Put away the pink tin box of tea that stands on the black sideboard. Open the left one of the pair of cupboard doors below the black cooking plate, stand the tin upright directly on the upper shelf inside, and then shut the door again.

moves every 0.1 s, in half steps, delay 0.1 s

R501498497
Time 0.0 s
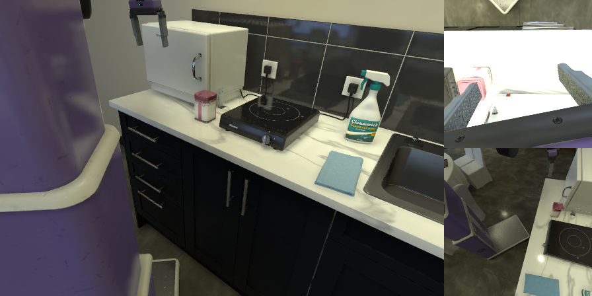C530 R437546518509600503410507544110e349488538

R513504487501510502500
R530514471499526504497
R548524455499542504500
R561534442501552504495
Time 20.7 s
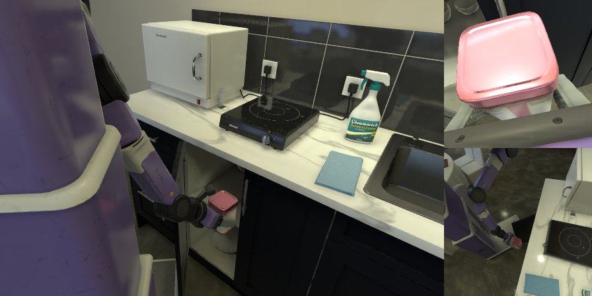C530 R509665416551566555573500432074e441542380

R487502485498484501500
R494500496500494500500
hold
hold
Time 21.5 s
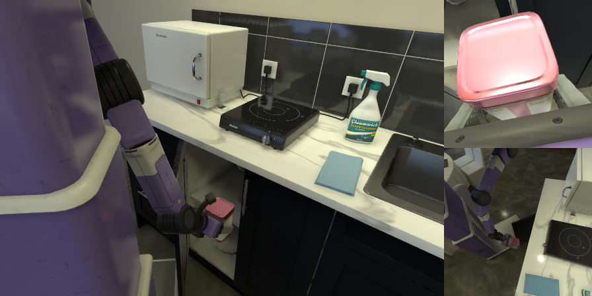C530 R506669413543567561582500442074e446544384

R498544501e499548504
R498544501e499548504
R500538500e499542503
R500532500e500536500
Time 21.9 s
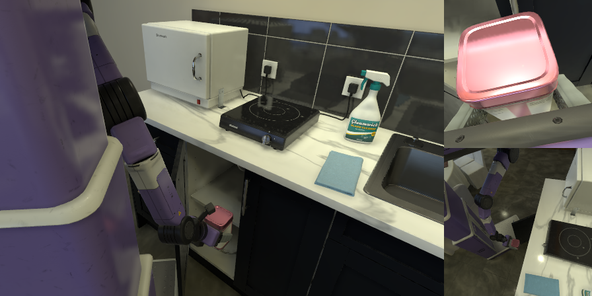C530 R506679413543567561582500442074e446553385

R500530500e501532497
R500534500e499538498
R500534500e499536498
R498534501e499536498
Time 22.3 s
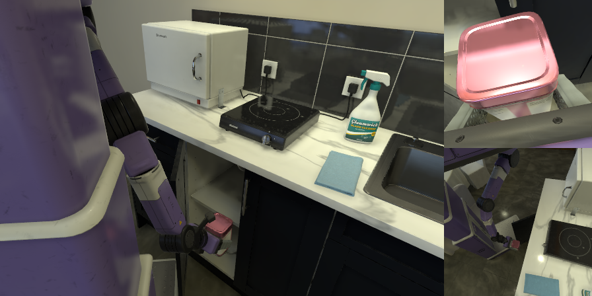C530 R506687413543567561582500442074e446562385

R500534500e500536500
R499532498e500536500
R500530500e499534498
R498526501e501528496
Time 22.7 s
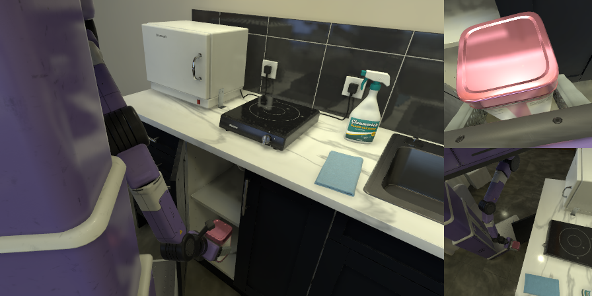C530 R506695413543567561582500442074e446570385

R498516501e501516491
R499504498e500506494
Re502500499
hold
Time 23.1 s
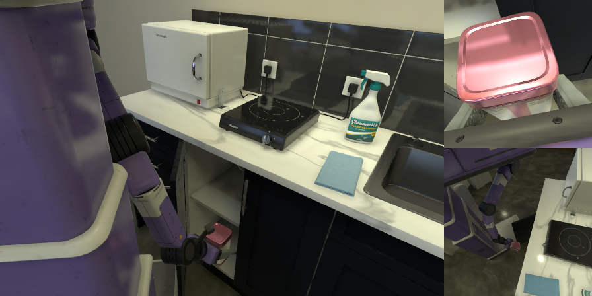C530 R506698413543567561581500442074e446574384

hold
hold
R501498523500496500500
R502500546500490500500
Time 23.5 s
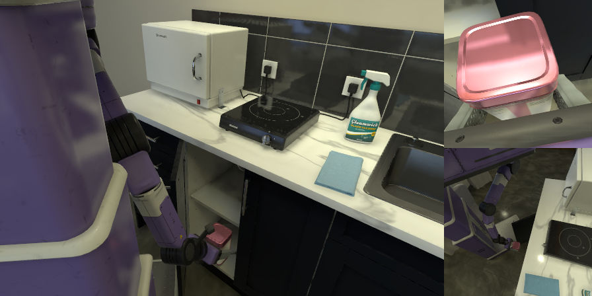C530 R506698414543567561582500442074e447574384

R503500566500488500500
R503500579500486500500
R504500583500484500500
R505500585500484500500
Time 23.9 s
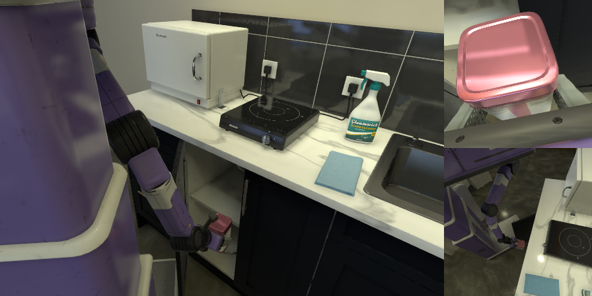C530 R507699429536567565587500451074e451573387

R503502585502484499500
R502502583502484499500
R504502583500486500500
R504502583500486500500
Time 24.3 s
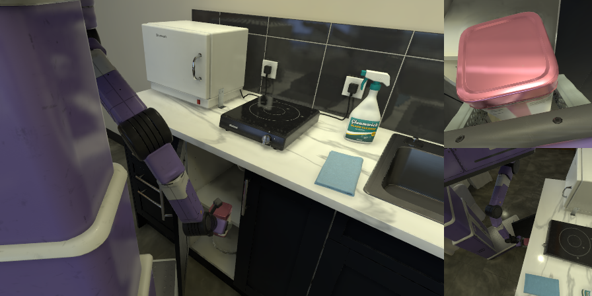C530 R508700448528567569592500462074e457574394

R503502585500484500500
R504502583500484500500
R504504583500486500500
R504506583500486500500
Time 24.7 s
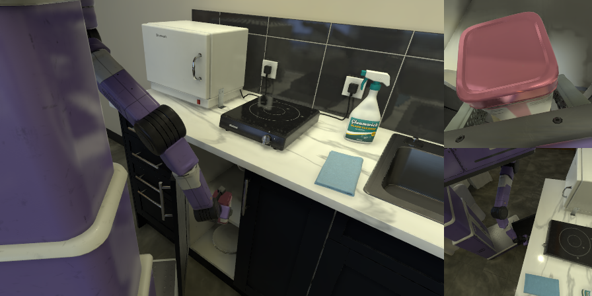C530 R509701466520567571596501473074e464576403

R502508583500484500500
R503508579502486499500
R503510573502488499500
R504512562500488500500
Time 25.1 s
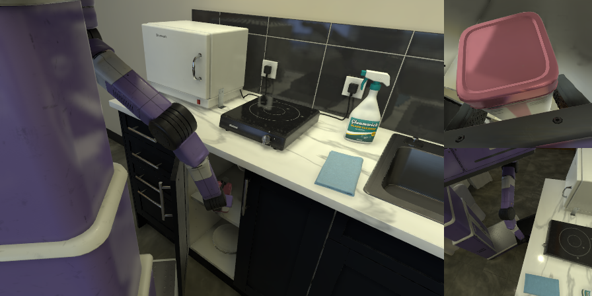C530 R509704484512567574599501483074e470579416

R502510544499492498500
R501508527499496498500
R500508519500496500500
R500508513
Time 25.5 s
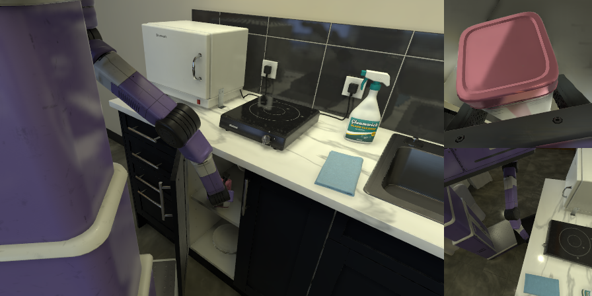C530 R509707493508567574599500489074e472583425

R500508506
R499506504
hold
hold
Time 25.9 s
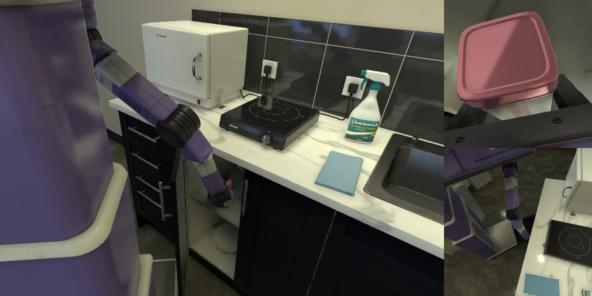C530 R510708495507567574600500490074e472585429

R500496500
hold
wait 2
R499498498500500500527
hold
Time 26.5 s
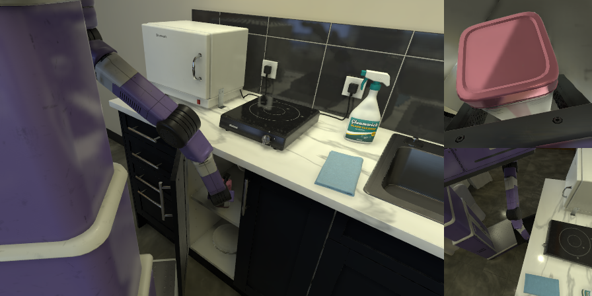C530 R510708495507567574599501490074e472585429

hold
hold
hold
R497496491
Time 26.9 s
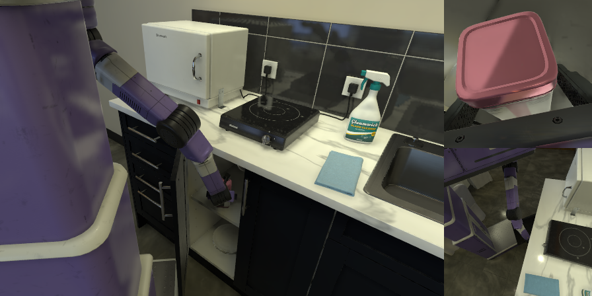C530 R510708495507567574599501490101e472585429

R495492478
R492484458500502500500
R489476441500504500500
R489472423500506500500
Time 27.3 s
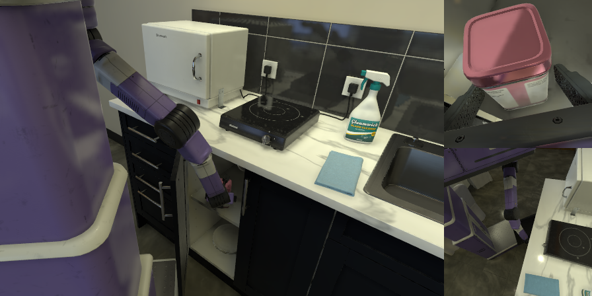C530 R509706488508567574599501489101e472583424

R489474415501508502500
R489478411501510502500
R491484408501512502500
R491488408501512504500
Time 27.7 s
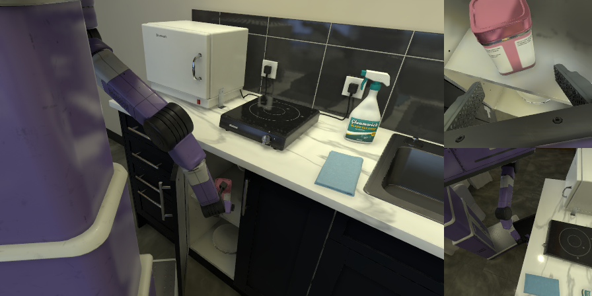C530 R507701469513567573598501482101e468577410

R487490411501512504500
R489492423501512502500
R491494440499510503500
R494498464499506503500
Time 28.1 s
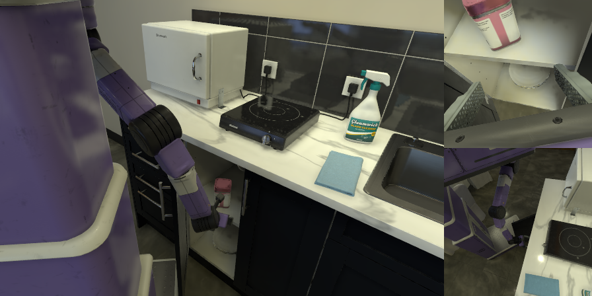C530 R505700451518567572596504473101e462575399

R498498488
hold
hold
R496498474501506502484
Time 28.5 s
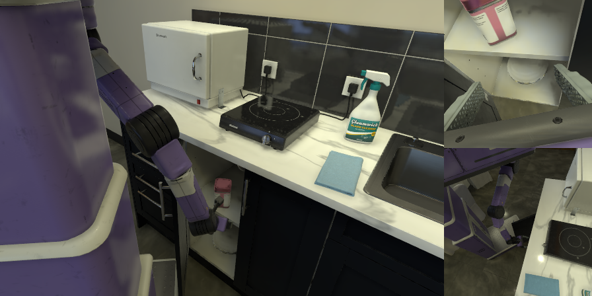C530 R504700448519568571596504471101e461574397

R487498443501512502460e482496478
R479498418501518504460e470496466
R473500406500522506460
R463502401500524506460
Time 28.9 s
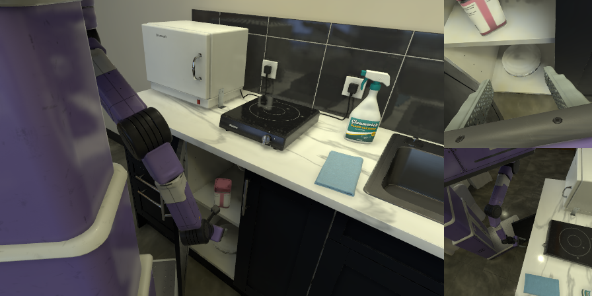C530 R502700435524568569592507461063e457573393

R456504405500528506460
R445508411500532506467
R437510420500534506487
R430510435503534508500
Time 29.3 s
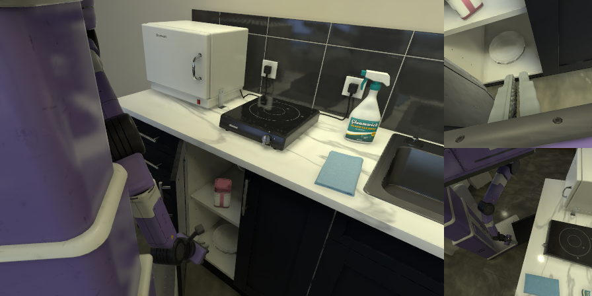C530 R491701414536569562580511442006e444573382

R425510451503536508500
R422512469503536508500
R421510484502536506500
R423510502504536505500e393508477
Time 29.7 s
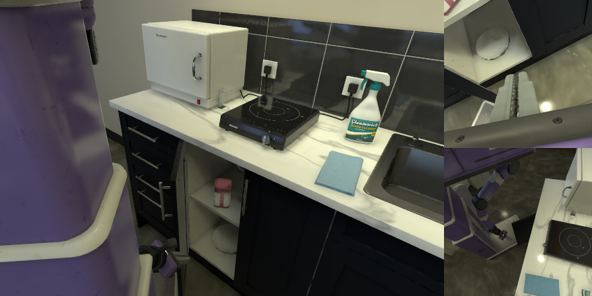C530 R475704404548571552561516422006e425573372

R425510521504536505500
R429510540506534504500
R439508558508534504500
R456506570507532502500
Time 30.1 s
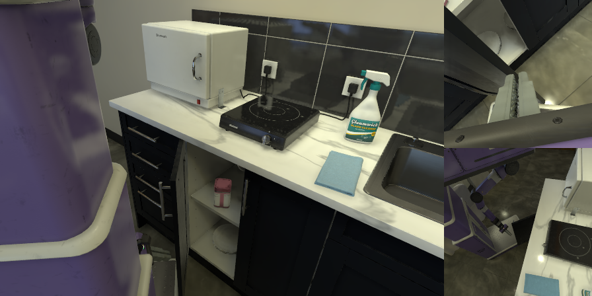C530 R459707410558571540537521410006e398577369

R471502577509530501500
R485502581508526499500
R498502583508522499500
R506502582508520499500
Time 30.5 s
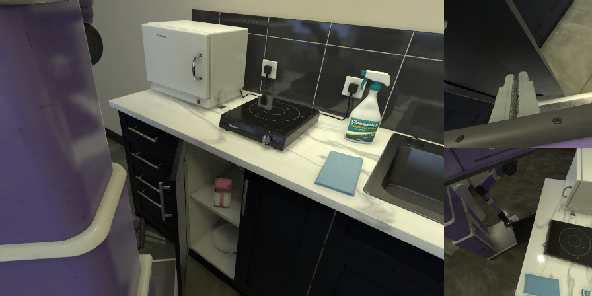C530 R453708427565569531517527405006e365590382

R515502577508520499500
R528502566506518500500
R546500537504512501500
R559500508505504503500e523538539
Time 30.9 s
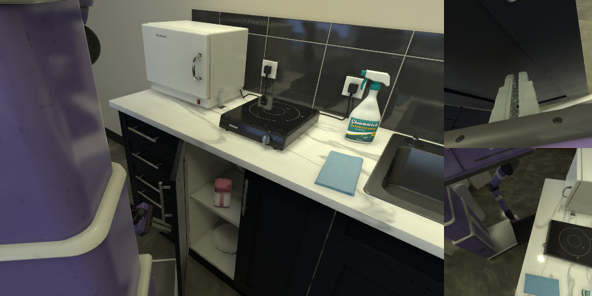C530 R458708443570567525504532405006e347605410

R564500496505500503500e539530510
R565500498503500503500e544530506
R564500502503502503500
R565500504503502503500
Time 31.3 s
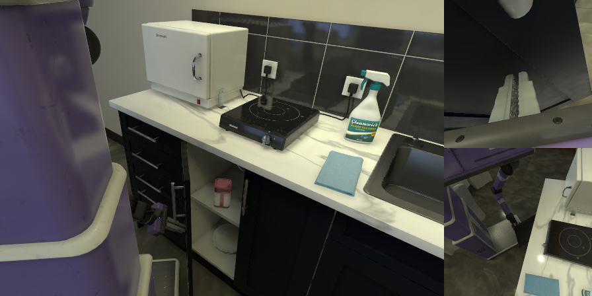C530 R472709443568568527502535406006e354613415

R564498508503500503500
R563498513503500503500
R563500517503500503500
R561498520503500503500
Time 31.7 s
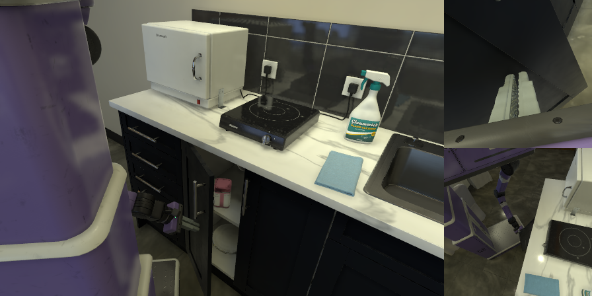C530 R486709445567569529501538407006e365619419

R559498525503502503500
R558500527
R554500529503500501500
R547498528503500503500
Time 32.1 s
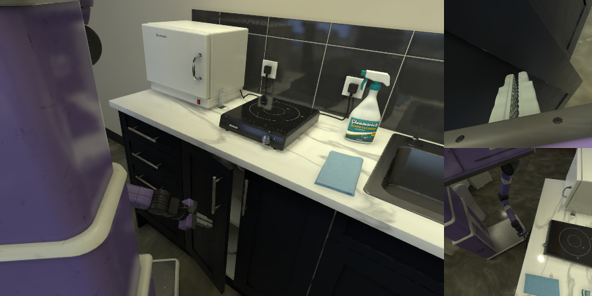C530 R499709451566569530500540408006e375625426

R535498524
R525498519
R519498513501500502500
R514498510
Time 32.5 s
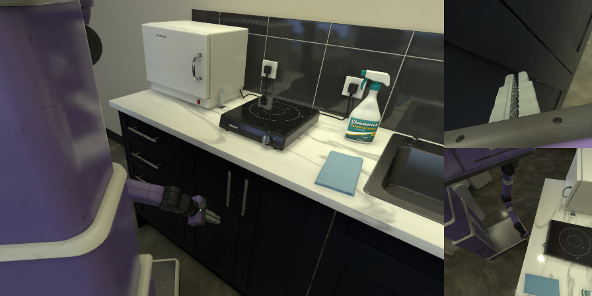C530 R506709456565570531499541409006e383627432

hold
hold
hold
R500498500
R497496499500500500540
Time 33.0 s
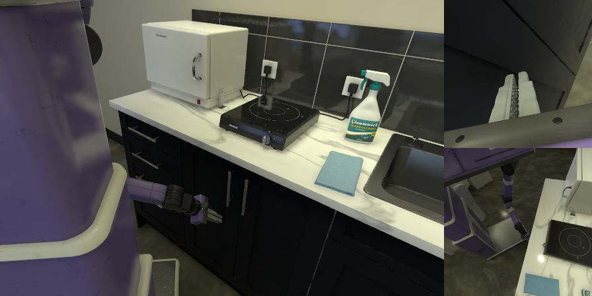C530 R507709457564570531499541409006e385628434

R482490491500500500540
R465484482500500500540
R448476475502500499540
R436470473502500499540
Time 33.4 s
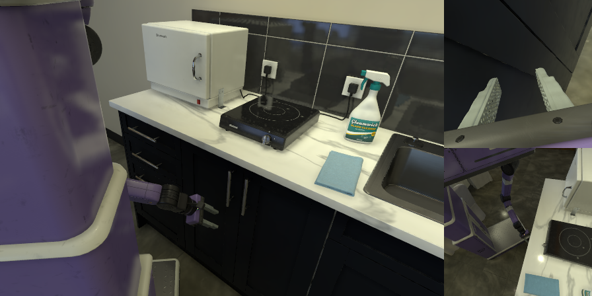C530 R502706455564570531499541409062e380627430

R433468470500500500538e432470466
R437470470e437470470
R448476475
R461482484
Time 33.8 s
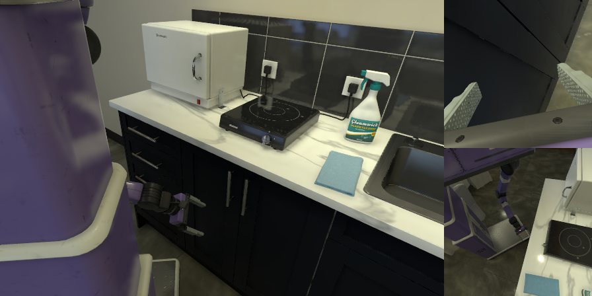C530 R487700448564570531499541409110e366621422

R480488492
hold
hold
hold
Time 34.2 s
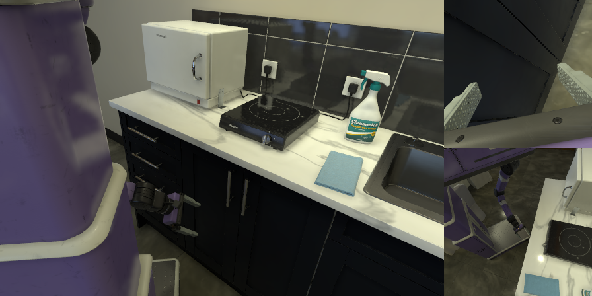C530 R484698446564570531499542409110e361618419

hold
hold
hold
hold
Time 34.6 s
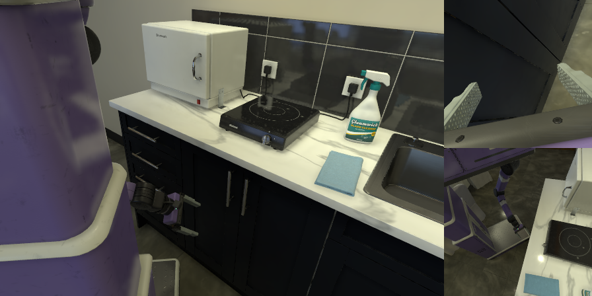C530 R484698446564570531499542409110e362618419

hold
hold
hold
hold
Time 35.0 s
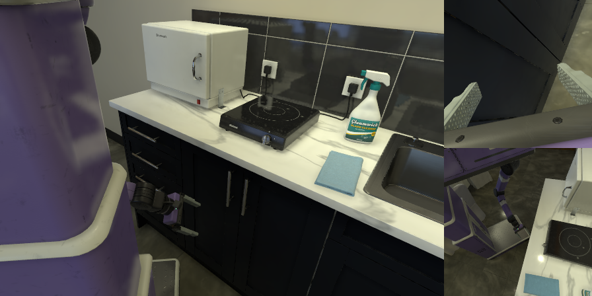C530 R484698446564570531499542409110e362618419

done
